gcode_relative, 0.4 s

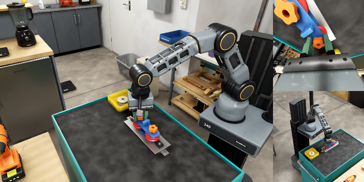R 523 -199 72, 0 0 -100, 81 -58 0, 32. Base. Camera 975 249 598, -59 -61 -54, -72 69 0

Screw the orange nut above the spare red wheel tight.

G91 G1 X-0.8 Y-0.2 Z-0.3 A0.1 B0.1 C-46.7 S42.0
